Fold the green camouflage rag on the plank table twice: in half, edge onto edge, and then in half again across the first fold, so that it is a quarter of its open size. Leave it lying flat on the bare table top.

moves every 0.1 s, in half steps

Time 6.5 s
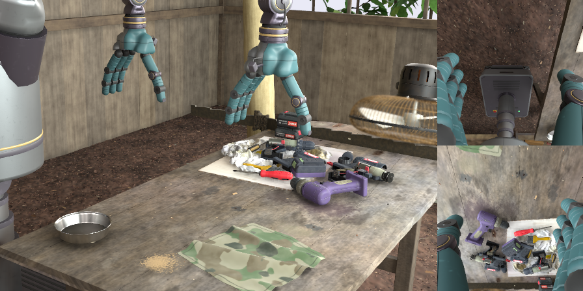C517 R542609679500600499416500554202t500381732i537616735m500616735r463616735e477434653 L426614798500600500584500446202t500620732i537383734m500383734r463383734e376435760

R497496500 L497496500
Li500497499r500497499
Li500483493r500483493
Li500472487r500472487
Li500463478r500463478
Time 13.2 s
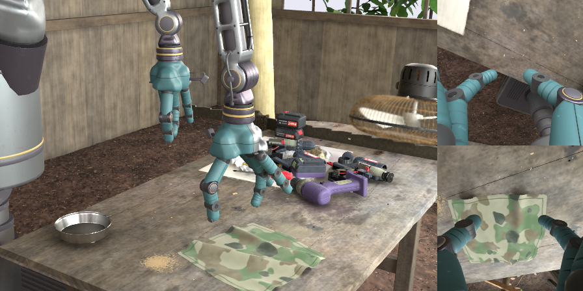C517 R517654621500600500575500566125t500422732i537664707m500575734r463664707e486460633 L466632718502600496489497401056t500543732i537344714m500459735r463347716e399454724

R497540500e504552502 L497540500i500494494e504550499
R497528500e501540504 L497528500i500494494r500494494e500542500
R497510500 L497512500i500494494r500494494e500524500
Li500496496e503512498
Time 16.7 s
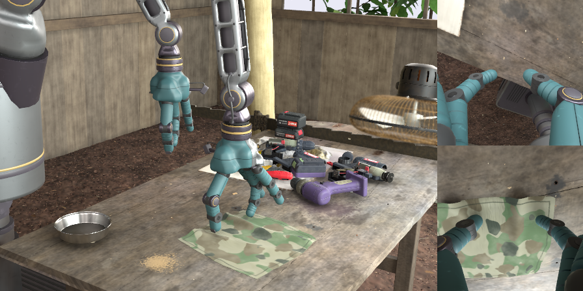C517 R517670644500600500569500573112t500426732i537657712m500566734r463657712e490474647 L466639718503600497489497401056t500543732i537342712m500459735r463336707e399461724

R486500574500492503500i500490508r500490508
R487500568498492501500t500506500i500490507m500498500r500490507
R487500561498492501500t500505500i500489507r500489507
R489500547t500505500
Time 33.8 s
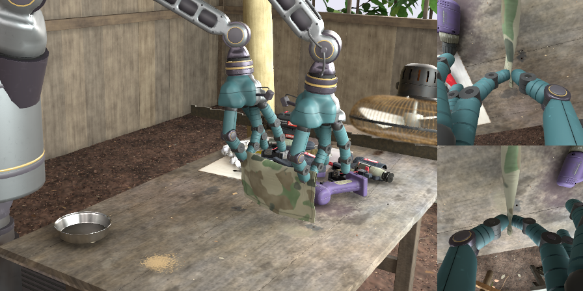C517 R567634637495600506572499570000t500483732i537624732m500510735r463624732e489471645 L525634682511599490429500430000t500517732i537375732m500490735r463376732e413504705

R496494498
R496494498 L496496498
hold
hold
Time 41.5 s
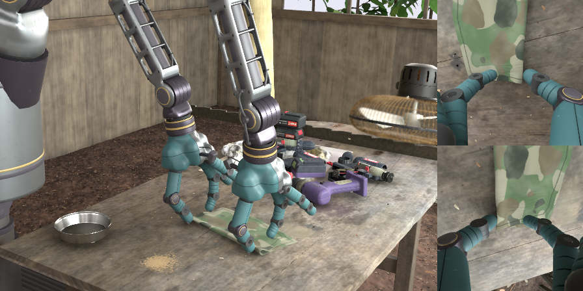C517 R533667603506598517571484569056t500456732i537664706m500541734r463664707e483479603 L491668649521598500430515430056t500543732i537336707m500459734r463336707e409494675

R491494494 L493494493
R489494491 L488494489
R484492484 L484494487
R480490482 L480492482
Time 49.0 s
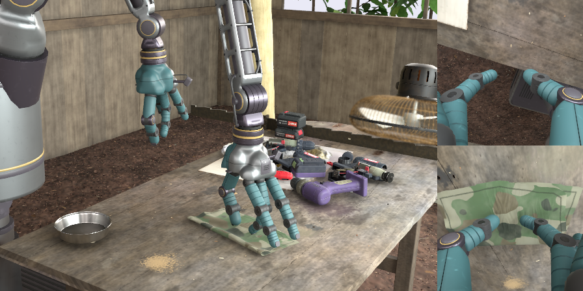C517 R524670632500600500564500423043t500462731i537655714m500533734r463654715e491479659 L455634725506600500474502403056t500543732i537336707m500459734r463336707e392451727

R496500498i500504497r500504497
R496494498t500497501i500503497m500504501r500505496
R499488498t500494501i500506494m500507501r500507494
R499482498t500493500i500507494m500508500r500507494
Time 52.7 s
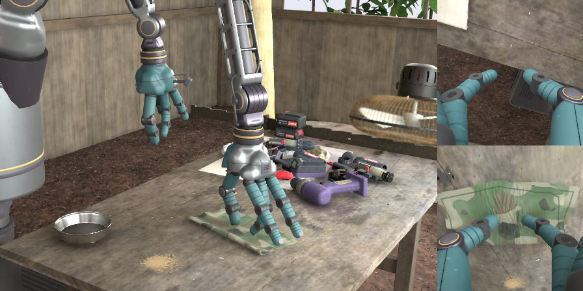C517 R524670631500600500564500423050t500459732i537664707m500538735r463664707e490479659 L455634725506600500474502403056t500543732i537336707m500459734r463336707e392451727

R496502498t500505500m500494500
Rt500505500
R497500500t500505500m500495500
Rt500505500m500495500
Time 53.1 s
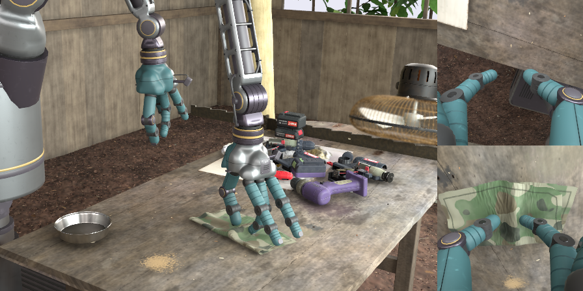C517 R524670631500600500564500423040t500464732i537664707m500532735r463664707e490479659 L455634725506600500474502403056t500543732i537336707m500459734r463336707e392451727

Rt500505500m500495500
Rt500505500m500495500
Rt500505500m500495500
Rt500505500m500495500
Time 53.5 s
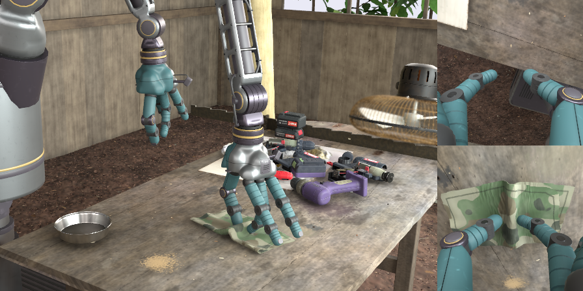C517 R524670631500600500564500423029t500469732i537664707m500526735r463664707e490479659 L455634725506600500474502403056t500543732i537336707m500459734r463336707e392451727

Rt500505500m500495500
Rt500505500m500494500
Rt500505500m500494500
Rt500505500m500494500
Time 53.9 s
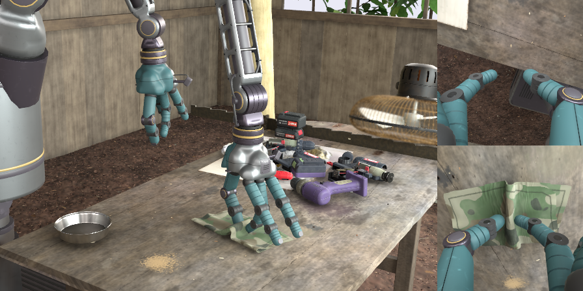C517 R524670631500600500564500423018t500474732i537664707m500520735r463664707e490479659 L455634725506600500474502403056t500543732i537336707m500459734r463336707e392451727

R497502500t500505500m500494500
Rt500504500m500494500
Rt500504500m500494500
R498500497t500504500m500494500
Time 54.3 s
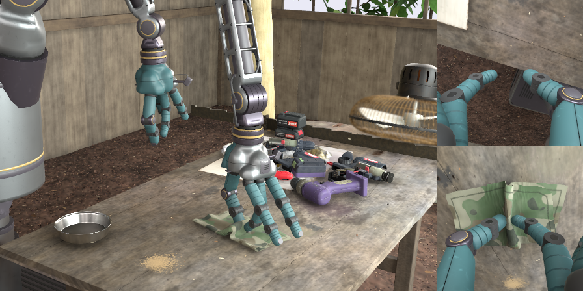C517 R524670631500600500564500423007t500478732i537664707m500514735r463664707e490479659 L455634725506600500474502403056t500543732i537336707m500459734r463336707e392451727

Rt500504501m500494500
Rt500504501m500494500
R497502500t500499500m500494499
R497502500t500508497i500497502m500486494r500498501
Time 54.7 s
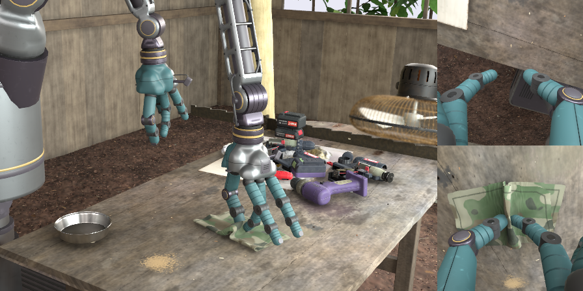C517 R524669631500600500563500423001t500480733i537664707m500510736r463664707e490479659 L455634725506600500474502403056t500543732i537336707m500459734r463336707e392451727

Rt500520492i500492507m500471485r500494505
Rt500529486i500490508m500458475r500490508
R497500500t500530486i500490508m500456474r500490508
Ri500490508r500490508
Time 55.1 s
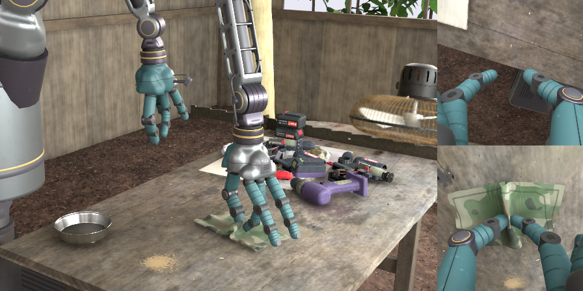C517 R524669631500600500564500423000t500481732i537654715m500509735r463655714e490479659 L455634725506600500474502403056t500543732i537336707m500459734r463336707e392451727

Ri500490507r500490507
Ri500489507r500489507
Ri500489507r500489507
Ri500489506r500489507
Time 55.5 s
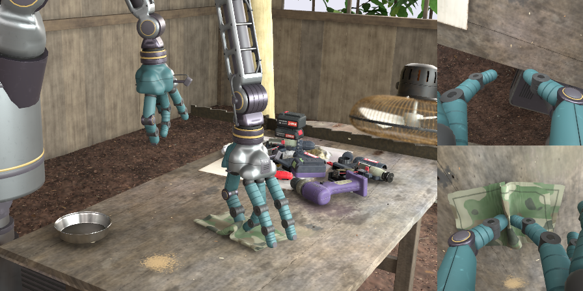C517 R524669631500600500564500423000t500481732i537642723m500509735r463642723e490479659 L455634725506600500474502403056t500543732i537336707m500459734r463336707e392451727

R497490500i500489506r500489506
R497476500i500490505r500489506
R497454500i500490505r500492504
R499434498r500493503
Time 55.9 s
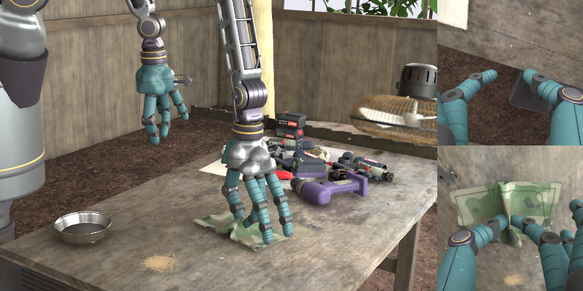C517 R524665631501600499564499423000t500481732i537629730m500509735r463630730e489475659 L456634725506600500474502403056t500543732i537336707m500459734r463336707e392451727

R497424500i500495502r500495502
R497422500r500496501
R498422501
R500422500
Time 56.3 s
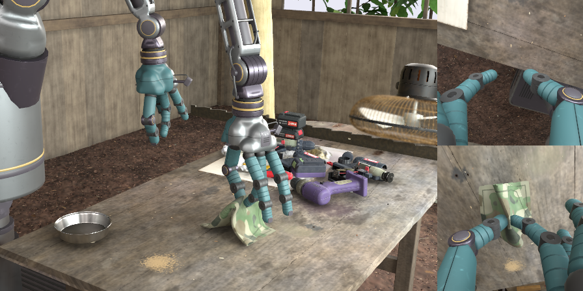C517 R524649631502600500563499423000t500481732i537624732m500509735r463624732e483461661 L455634725506600500474502403056t500543732i537336707m500459734r463336707e392451727

R498428501
R497434500
R497448500
R497464500
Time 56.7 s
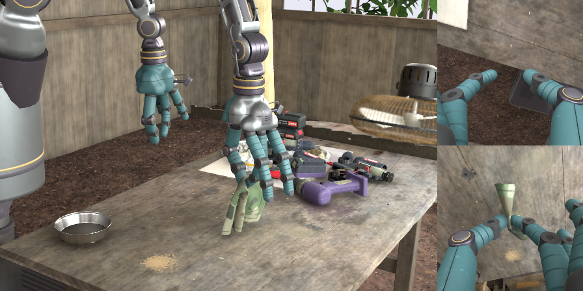C517 R524636631501600500563499423000t500481732i537624732m500509735r463624732e477451664 L455634725506600500474502403056t500543732i537336707m500459734r463336707e392451727

R497480500
hold
hold
hold
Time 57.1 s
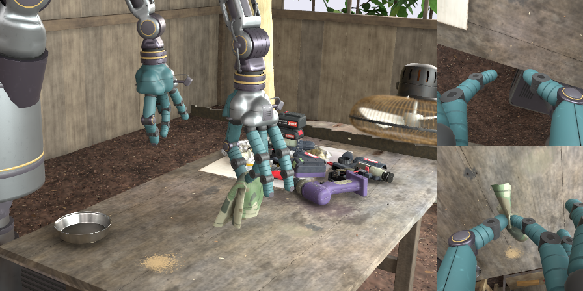C517 R524634631501600500563499423000t500481732i537624732m500509735r463624732e477450665 L456634725506600500474502403056t500543732i537336707m500459734r463336707e392451727

hold
hold
hold
hold
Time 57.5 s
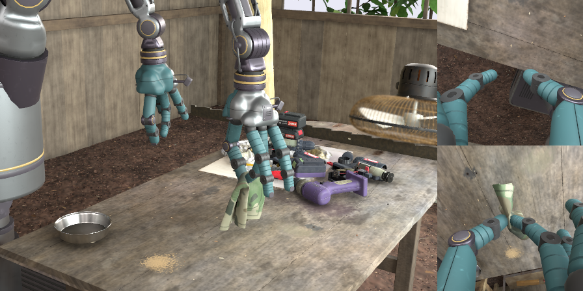C517 R524634631500600499563499423000t500481732i537624732m500509735r463624732e477450665 L456634725506600500474502403056t500543732i537336707m500459734r463336707e392451727

hold
hold
hold
hold
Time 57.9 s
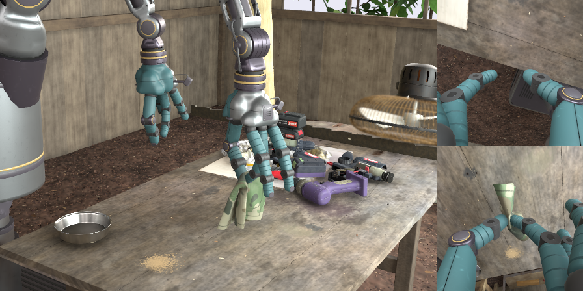C517 R524634631500600499563499423000t500481732i537624732m500509735r463624732e477450665 L456634725506600500474502403056t500543732i537336707m500459734r463336707e392451727

hold
hold
hold
hold
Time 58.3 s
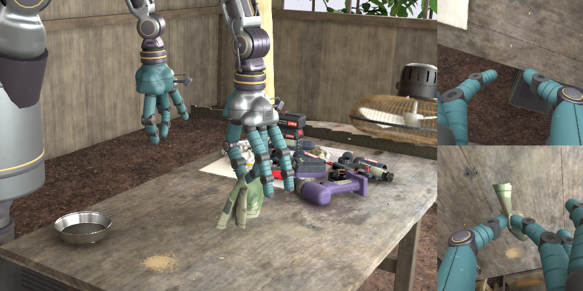C517 R524634631500600499563499423000t500481732i537624732m500509735r463624732e477450665 L456634725506600500474502403056t500543732i537336707m500459734r463336707e392451727

hold
hold
hold
hold
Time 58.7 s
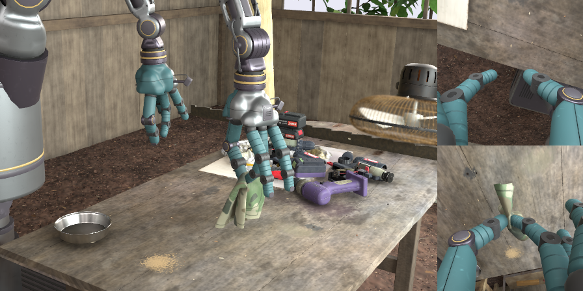C517 R524634631500600499563499423000t500481732i537624732m500509735r463624732e477450665 L456634725506600500474502403056t500543732i537336707m500459734r463336707e392451727

hold
hold
hold
hold
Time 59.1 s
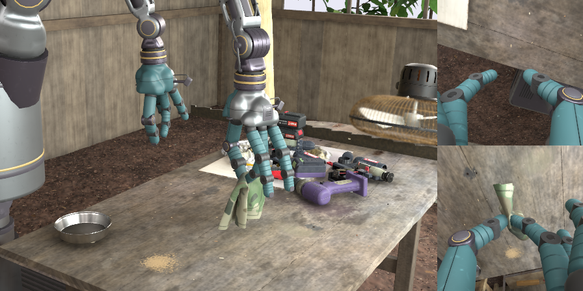C517 R524634631500600499563499423000t500481732i537624732m500509735r463624732e477450665 L456634725506600500474502403056t500543732i537336707m500459734r463336707e392451727

hold
hold
hold
hold
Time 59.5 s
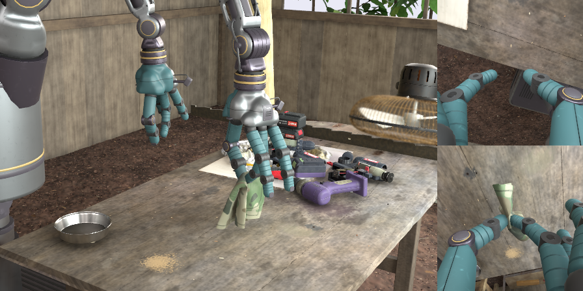C517 R524634631500600499563499423000t500481732i537624732m500509735r463624732e477450665 L456634725506600500474502403056t500543732i537336707m500459734r463336707e392451727

hold
hold
hold
hold
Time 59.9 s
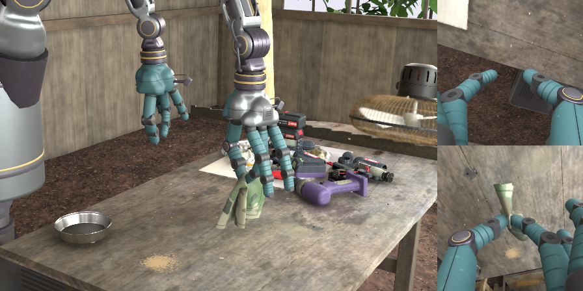C517 R524634631500600499563499423000t500481732i537624732m500509735r463624732e477450665 L456634725506600500474502403056t500543732i537336707m500459734r463336707e392451727

hold
hold
hold
hold
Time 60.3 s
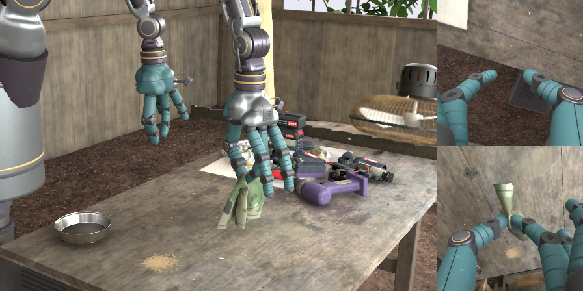C517 R524634631500600499563499423000t500481732i537624732m500509735r463624732e477450665 L456634725506600500474502403056t500543732i537336707m500459734r463336707e392451727

hold
R488496511
R477498523499500498500
R462504539495500496500e490496531
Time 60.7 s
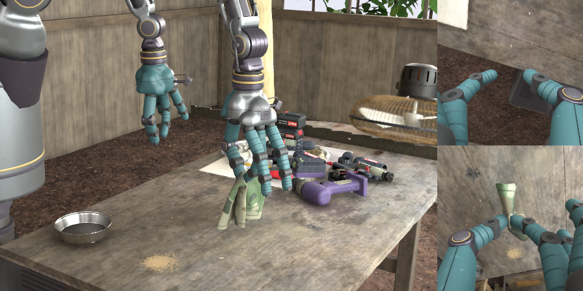C517 R523634633500600500563499423000t500481732i537624732m500509735r463624732e476449666 L456634725506600500474502403056t500543732i537336707m500459734r463336707e392451727

R450510550495500496500e488496535
R447520557495500496500e493502532
R448528554495500496500e500510524
R451534549496500498500e507518517
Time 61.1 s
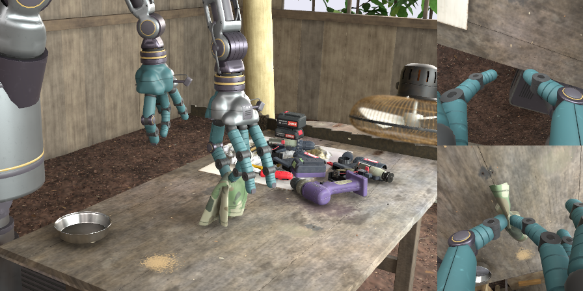C517 R514638643504600495563494423000t500481732i537624732m500509735r463624732e474448671 L455634725506600500474502403056t500543732i537336707m500459734r463336707e392451727

R453540548498500497500e513524508
R456544545499500498500e520530498
R458546544499500498500
R462548544499500498500
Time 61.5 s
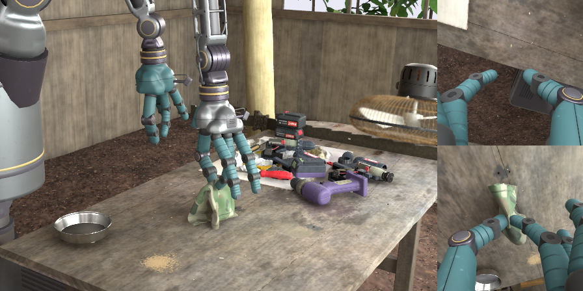C517 R504649655506599492563490423000t500481732i537624732m500509735r463624732e477453671 L456634725507600500474502403056t500543732i537336707m500459734r463336707e392450726

R461550542498500497500
R461550542
R462548544500500497500
R464544540500500497500
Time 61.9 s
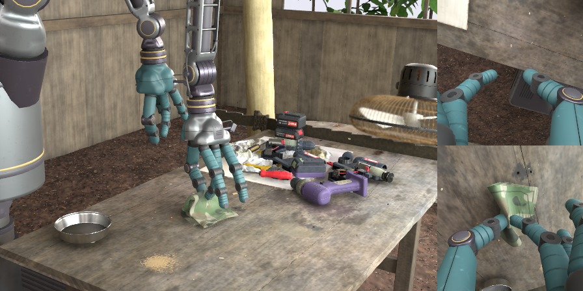C517 R496661664508599489563486423000t500481732i537624732m500509735r463624732e483463668 L456634725507600500474502403056t500543732i537336707m500459734r463336707e392450726

R468536537500500497500
R475524527500500497500
R483512517
R490502507
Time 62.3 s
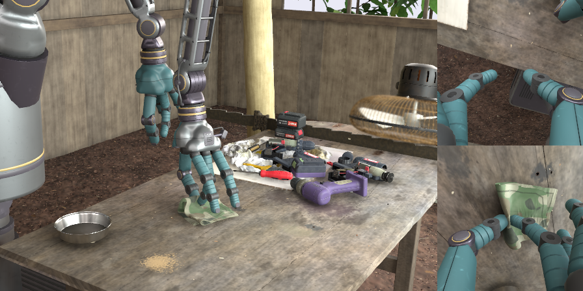C517 R491667671510599487562484423000t500481732i537624732m500509735r463624732e486471669 L456634725507600500474502403056t500543732i537336707m500459734r463336707e392450726

hold
R497498500
hold
hold
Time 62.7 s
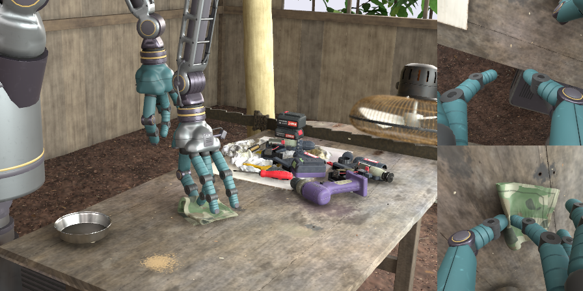C517 R490668671510599488562485423000t500481732i537624732m500509735r463624732e486471668 L456634725506600500475502403056t500543732i537336707m500459734r463336707e392451726

hold
Rt500523489i500504498m500464479r500504499
Rt500498497i500519490m500496493r500517491
Rt500470500i500534479m500534499r500532481
Rt500465501i500528482m500541500r500528482
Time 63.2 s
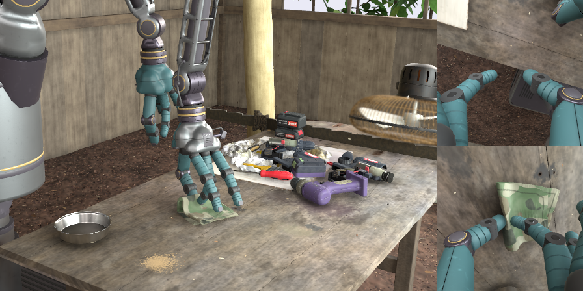C517 R490668671510599488562485423025t500469731i537648719m500523733r463647720e486471668 L455634725506600500475502403056t500543732i537336707m500459734r463336707e392451727

Rt500462501i500519486m500549502r500520486
Rt500477500i500511491m500526501r500513490
Rm500511500
Rt500496500
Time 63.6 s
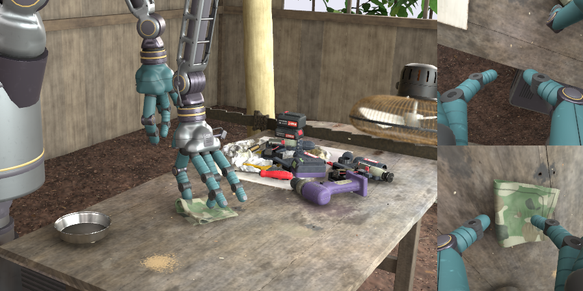C517 R490668671510599488562485423089t500441732i537662708m500558735r463664707e486471668 L455634725506600500474502403056t500543732i537336707m500459734r463336707e392451727

Rt500498500i500502499
hold
R497496500
R496496501
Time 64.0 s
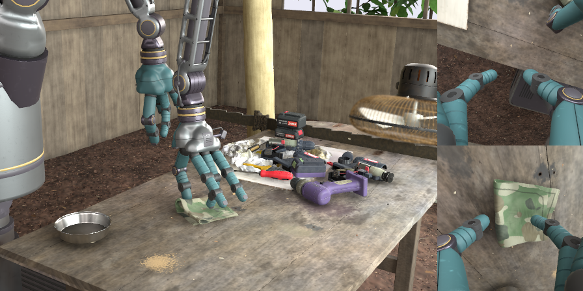C517 R490668671510599488562485423090t500440732i537665706m500558735r463665706e486471668 L456634725506600500474502403056t500543732i537336707m500459734r463336707e392451726

R493496505
R490494510
R485492513
R483492517
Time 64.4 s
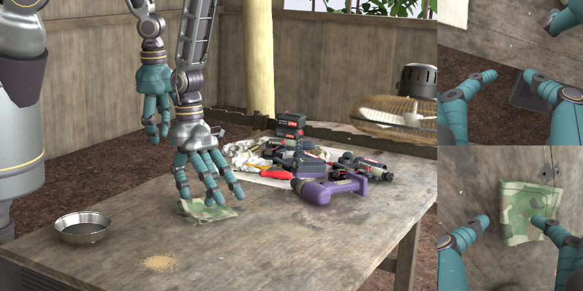C517 R488667673510599488562485423090t500440732i537664707m500558735r463665706e486471669 L456634725506600500474502403056t500543732i537336707m500459734r463336707e392451726

R479492519
R477492523
R481480521
R490458517
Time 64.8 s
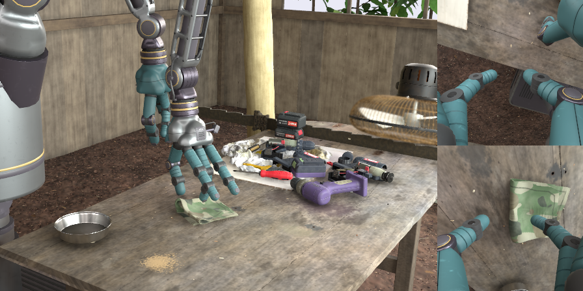C517 R485664678510599488562484423090t500439732i537664707m500558735r463665706e485469672 L456634725506600500474502403056t500543732i537336707m500459734r463336707e392451726

R500436514
R512420516502500503500
R519420516503500505500e444424542
R523436516503500505500e455442529
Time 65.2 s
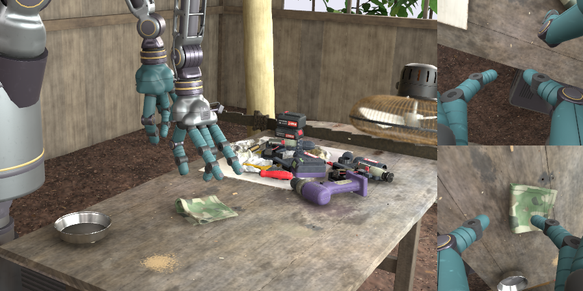C517 R487650681509599490562487423090t500439732i537664707m500558735r463665706e475453677 L455634725506600500474502403056t500543732i537336707m500459734r463336707e392451727

R522454511e474464508
R522458511501500502500e493476473
R524456513502500503500e506480435
R537448518503500505500
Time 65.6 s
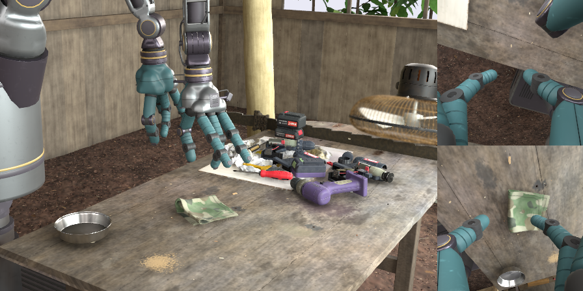C517 R494640685506600492563490423090t500439732i537664707m500558735r463665706e472445672 L456634725506600500474502403056t500543732i537336707m500459734r463336707e392451726

R548442523503498505500
R561442528506500505500
R572448533509500506500
R577464534509500506500
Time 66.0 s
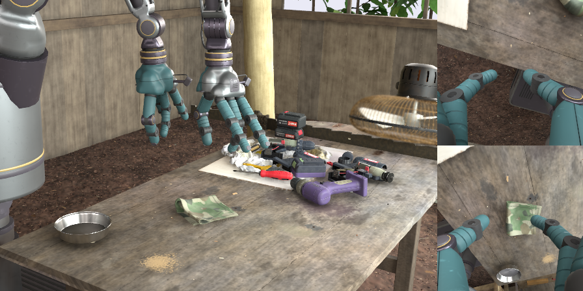C517 R508628691503600496563495423090t500439732i537664707m500558735r463665706e473443653 L455634725507600500474502403056t500543732i537336707m500459734r463336707e392451726

R575480533509500506500
R558492527
R540498518506500501500
R519498509
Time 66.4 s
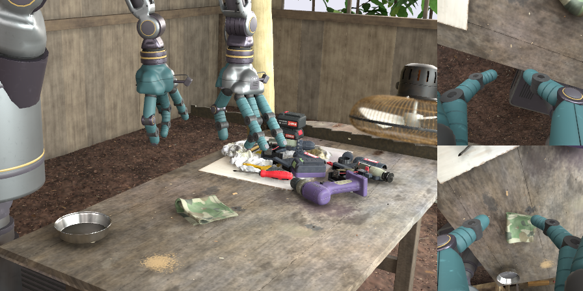C517 R519628697499600499564500423090t500439732i537664707m500558735r463665706e478449647 L456634725506600500474502403056t500543732i537336707m500459734r463336707e392451726

hold
R499496498
hold
Rt500502500m500498500
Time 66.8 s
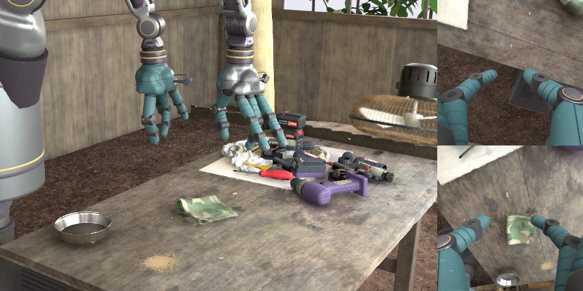C517 R519628697500600500564500423090t500439732i537664707m500558735r463665706e478450646 L455634725506600500474502403056t500543732i537336707m500459734r463336707e392451726

R491498487t500507500m500493500
R479500471t500512500m500488500
R462506449t500512500m500488500
R448512434t500512500m500489500e491486484
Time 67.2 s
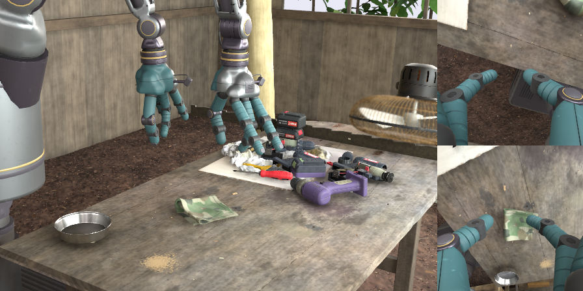C517 R514629689500600500564500423068t500450732i537664707m500546735r463665706e477447644 L456634725506600500474502403056t500543732i537336707m500459734r463336707e392451727

R443520425t500506499i500499501m500491498r500498501
R443526425t500501500i500500499m500499500r500499500
R444534424498502501500t500502500i500500499m500497500
R448542429t500511498i500497502m500485497r500496504
